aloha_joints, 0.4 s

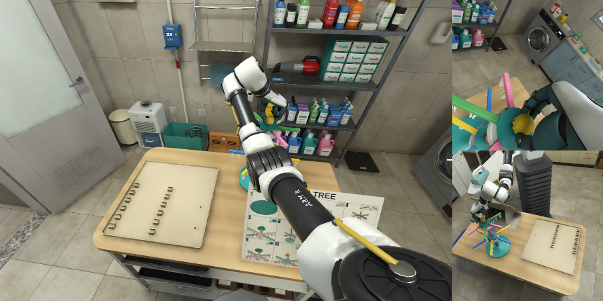R joints 59 20 52 -29 -107 76, 544 -518 366, 0 0 -100, -22 -98 0, 24, tips 15 26 124, 23 65 125, 6 65 125, -10 43 56, -22 42 51. Torso joints 440. Base. Head -30 42. Camera 66 -47 790, 64 -37 -67, -50 -87 0
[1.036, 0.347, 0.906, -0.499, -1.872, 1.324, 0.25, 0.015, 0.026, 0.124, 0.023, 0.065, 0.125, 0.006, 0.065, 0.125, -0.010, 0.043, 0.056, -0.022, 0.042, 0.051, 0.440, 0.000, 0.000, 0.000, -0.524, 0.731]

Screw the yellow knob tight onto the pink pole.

[0.988, 0.361, 1.002, -0.460, -1.853, 1.211, 0.28, 0.015, 0.024, 0.124, 0.023, 0.068, 0.125, 0.006, 0.068, 0.125, -0.010, 0.043, 0.056, -0.021, 0.041, 0.051, 0.440, 0.000, 0.000, 0.000, -0.524, 0.732]
